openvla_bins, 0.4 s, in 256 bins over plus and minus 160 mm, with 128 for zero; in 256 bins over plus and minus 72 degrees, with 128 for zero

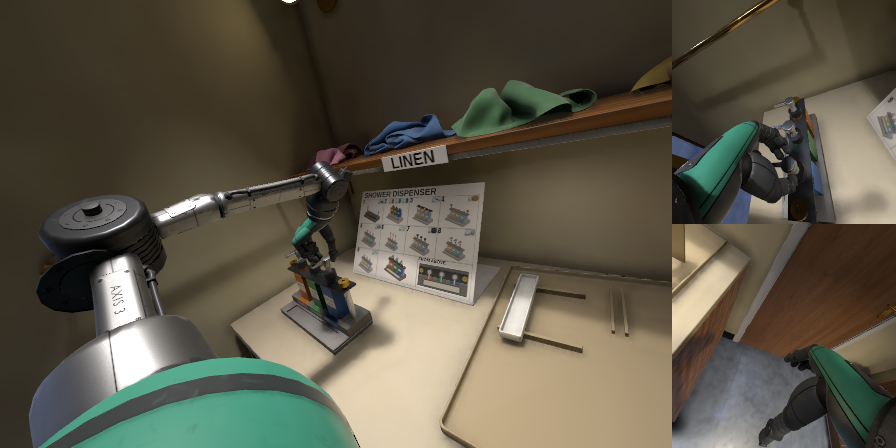R 452 270 -94, 27 92 27, 88 -35 33, 96, tips 15 -12 123, 21 106 124, 4 106 125, -13 107 122, -28 104 102. L -28 82 636, 35 84 41, 83 -8 -55, 30, tips 15 -25 124, 24 -70 125, 6 -69 125, -10 -41 61, -22 -39 56. Base. Head 67 9. Camera 440, -27 -92 -27

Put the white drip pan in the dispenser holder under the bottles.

128 128 128 128 128 128 255 128 128 128 128 128 128 128 128 128 128 128 128 128 128 128 127 124 126 128 129 128 63 128 124 128 128 131 128 128 131 128 128 128 131 128 128 129 128 128 128 128 128
